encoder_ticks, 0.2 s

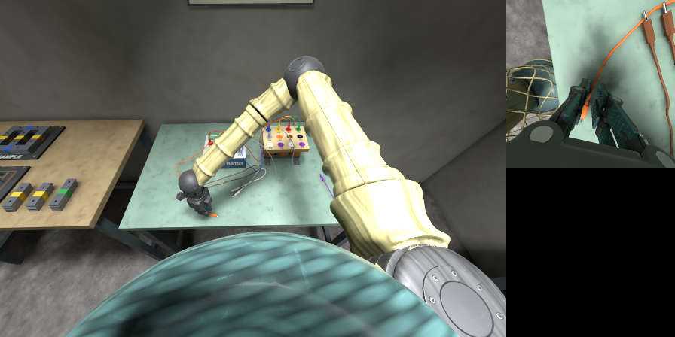R joints 95 12 54 115 78 56 49, 520 90 33, 1 1 -100, 83 -55 0, 16. Torso joints 788. Base. Head -16 53. Camera 122 -21 808, 58 -17 -80, -28 -96 0
3127,2188,2659,3356,2932,2683,2600,16,788,0,0,2048,1866,2651

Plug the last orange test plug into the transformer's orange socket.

3117,2184,2652,3348,2921,2677,2603,16,788,0,0,2048,1867,2650
